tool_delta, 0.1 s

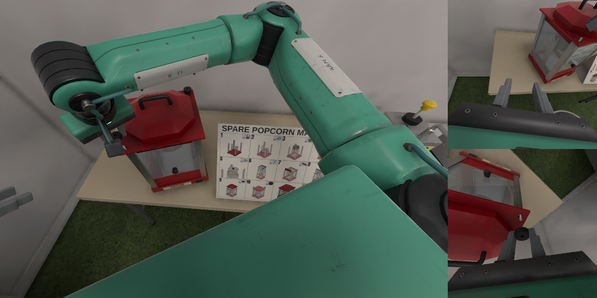R -268 333 285, -29 91 29, -71 0 -70, 25. L -470 387 149, 22 57 79, 96 0 -27, 40. Base. Head -24 54. Camera 675, 0 81 59, 100 0 0

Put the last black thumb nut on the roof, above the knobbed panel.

R503500505500500500475 L500500500500500500500 B500500500
